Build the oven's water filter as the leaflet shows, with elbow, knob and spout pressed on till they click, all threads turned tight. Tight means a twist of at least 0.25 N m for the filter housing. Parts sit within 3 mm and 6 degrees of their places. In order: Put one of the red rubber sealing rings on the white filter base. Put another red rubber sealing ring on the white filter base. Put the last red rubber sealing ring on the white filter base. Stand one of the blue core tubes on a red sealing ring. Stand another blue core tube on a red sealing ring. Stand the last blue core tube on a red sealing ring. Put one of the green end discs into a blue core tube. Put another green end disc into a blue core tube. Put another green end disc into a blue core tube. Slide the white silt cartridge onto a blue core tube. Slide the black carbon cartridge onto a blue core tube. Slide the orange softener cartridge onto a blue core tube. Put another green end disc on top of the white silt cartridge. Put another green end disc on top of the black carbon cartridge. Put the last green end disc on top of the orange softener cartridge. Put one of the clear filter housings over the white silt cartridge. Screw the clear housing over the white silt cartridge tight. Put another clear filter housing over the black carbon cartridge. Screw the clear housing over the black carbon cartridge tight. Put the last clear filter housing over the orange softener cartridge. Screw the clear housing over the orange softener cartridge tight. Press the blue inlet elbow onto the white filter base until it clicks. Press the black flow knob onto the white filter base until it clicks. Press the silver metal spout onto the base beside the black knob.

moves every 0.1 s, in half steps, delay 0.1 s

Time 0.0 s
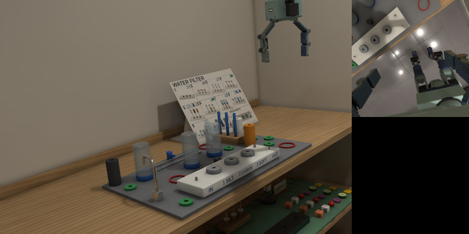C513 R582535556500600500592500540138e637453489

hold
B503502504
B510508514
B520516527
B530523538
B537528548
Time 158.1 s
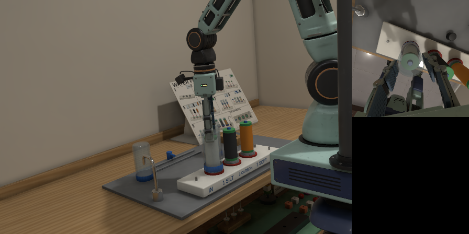C513 R518582536500600500537500593057e568455492

R499502499501610501500
R499502499500610500500
R499502499500610500500
R499502499500610500500
R500502500500608500500
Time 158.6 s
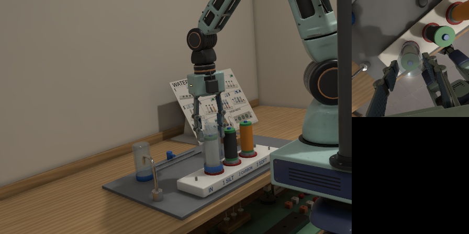C513 R518582536500600500599500515057e567455491

R500502500500610500500
R499502499500612500500e489500488
R499502499500610500500
R499502499500610500500
R500500500500610500500
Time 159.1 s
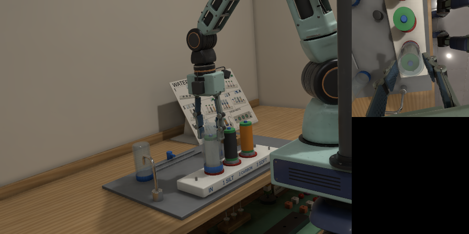C513 R518582536500600500563500422057e565455489

R500500500500598500500
R500500500500584500500
R499500499500564500500
R499500499500540500510
R500500500500520500500
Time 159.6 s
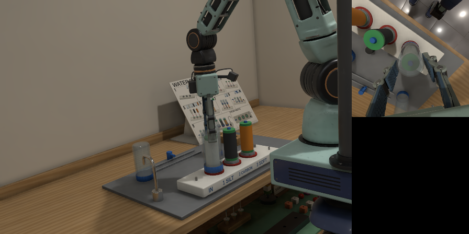C513 R518582536500600500499500400059e564456487

R500500500
hold
hold
hold
R500500500500476500500
R500500500500446500500
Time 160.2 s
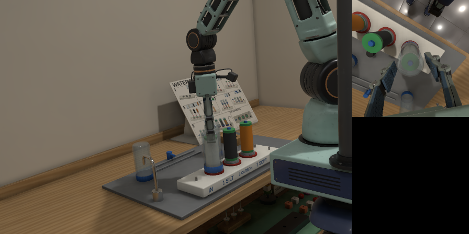C513 R518582536500600500503500400068e564456488

R500500500500420500500
R500500500500402500500
R500500500500392500500
R500500500500390500500
R500500500500388500500
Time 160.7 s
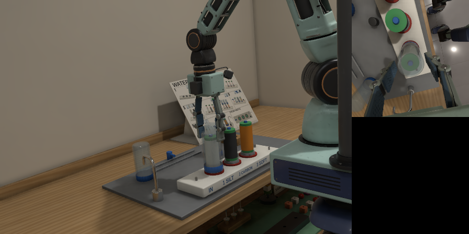C513 R518582536500600500581500441068e566455490

R500500500500390500500
R500500500500392500500
R500500500500392500500
R500500500500390500500
R500500500500390500500
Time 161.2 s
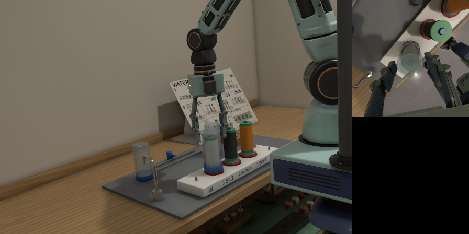C513 R518583536500600500592500539068e568455492

R500500500499388499500
R500500500499390499500
R499500501500392500500
R500500500500390500500
R500500500500390500500
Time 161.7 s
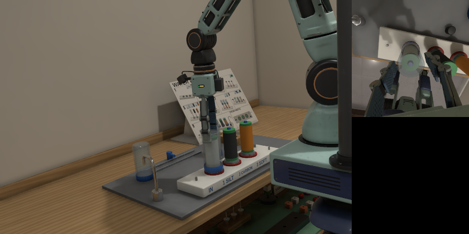C513 R518583536500600500512500599068e569455493

R500500500500390500500e500500497
R500500500500390500500
R501500499500390500500
R501500501500390500500
R500500500500394500500
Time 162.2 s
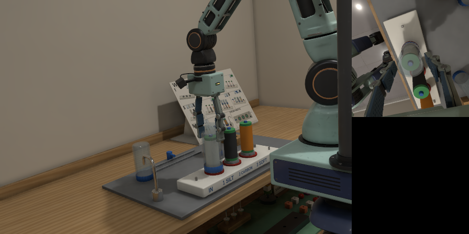C513 R518582536500600500420500560068e569455494

R499500499500404500500
R500500500500414500500
R501500501500438500500
R500500500501460501485
R500500500501480501500
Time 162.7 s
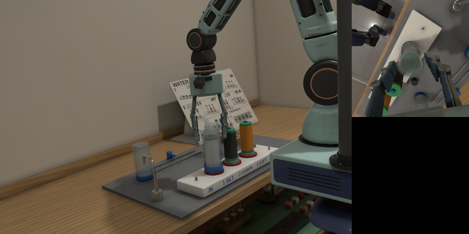C513 R518583536500600500400500496068e570455495

R500500500
hold
hold
hold
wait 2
R499502501500526500500
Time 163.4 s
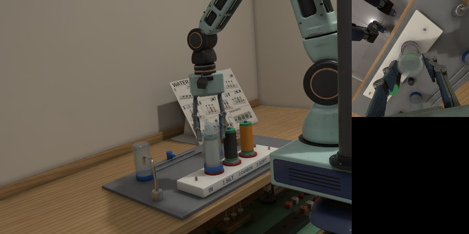C513 R518582536500600500400500493057e570455495

R499502501500554500500
R499502501500584500500
R500502500500606500500
R500502500500616500500
R500502500500616500500
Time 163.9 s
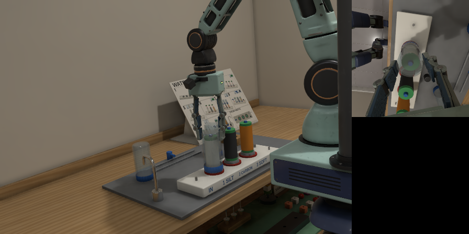C513 R518583536500600500418500558057e569455494

R500502500499618501500
R500502500499616501500
R500502500500616500500
R500502500500616500500e490500491
R500502500500616500500
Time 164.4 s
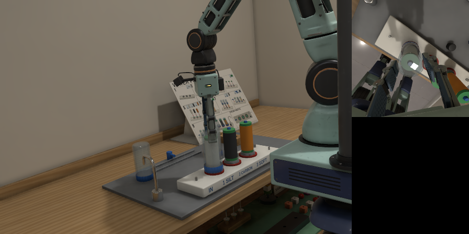C513 R518583536500600500515500599057e568455493

R500502500500618500500
R500502500500614500500
R500502500500618500500
R499502499501618501500
R499502499501616501500
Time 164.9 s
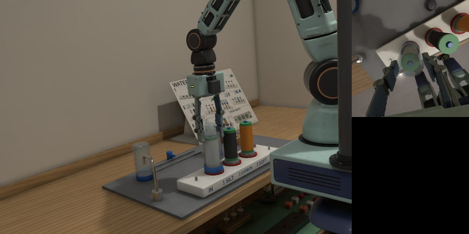C513 R518583536500600500595500532057e567455491

R499502499500616500500
R499502499499616501500
R499502499499618501500
R499502499501612501500
R499502499501600501500e491502486
